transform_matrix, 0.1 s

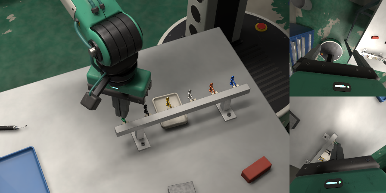R 381 -609 78, 1 0 -100, -73 -69 0, 1. L 574 -73 321, 0 0 -100, 0 -100 0, 110. Camera 884 -813 887, -51 26 -82, 47 88 -1
right matrix: 0.689 -0.725 0.009 0.381 -0.725 -0.689 -0.004 -0.609 0.009 -0.004 -1.000 0.078; gripper: 0.001
left matrix: 1.000 0.001 -0.003 0.574 0.001 -1.000 0.002 -0.073 -0.003 -0.002 -1.000 0.321; gripper: 0.110

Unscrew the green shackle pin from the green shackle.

right matrix: 0.934 -0.358 0.003 0.379 -0.358 -0.934 -0.005 -0.609 0.005 0.004 -1.000 0.080; gripper: 0.000
left matrix: 1.000 0.001 -0.001 0.574 0.001 -1.000 0.001 -0.073 -0.001 -0.001 -1.000 0.321
